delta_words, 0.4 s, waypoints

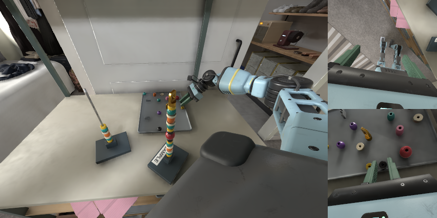R 113 439 578, -67 74 -6, -9 0 100, 26. L -266 174 -63, 0 100 0, 73 0 68, 110. Base. Head -43 40. Camera 461, 0 65 76, 100 0 0

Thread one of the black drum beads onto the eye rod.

R right 0 close 14 B500500500 E501500
